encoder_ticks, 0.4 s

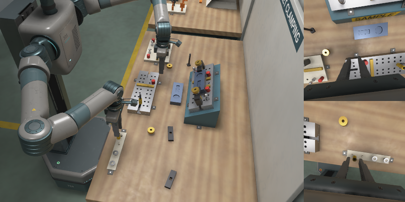R joints 94 67 -102 133 -94 83 -115, 436 -331 918, 0 1 -100, 0 -100 -1, 35. L joints 100 30 -104 106 -84 78 -104, 575 111 948, 0 0 -100, 1 -100 0, 27. Torso joints 698. Base. Camera 720 -1077 1936, -11 68 -72, 98 17 1
3122,2814,887,3561,976,2989,745,35,3185,2384,859,3257,1089,2941,863,27,698,0,0,2048

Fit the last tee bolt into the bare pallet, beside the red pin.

3120,2815,886,3561,973,2987,745,35,3195,2454,854,3121,1118,2967,760,27,700,0,0,2048
